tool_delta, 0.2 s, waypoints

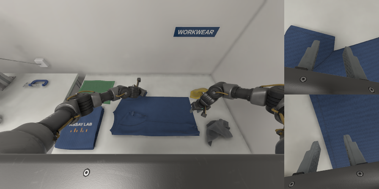R 412 743 358, 0 100 5, -100 0 1, 45. L 2 702 537, 30 72 63, 87 6 -48, 45. Base. Head 0 55. Camera 1596, 0 82 57, 100 0 0

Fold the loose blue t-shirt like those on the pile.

R500500500 L454436496491479502500 B499500500 E500500
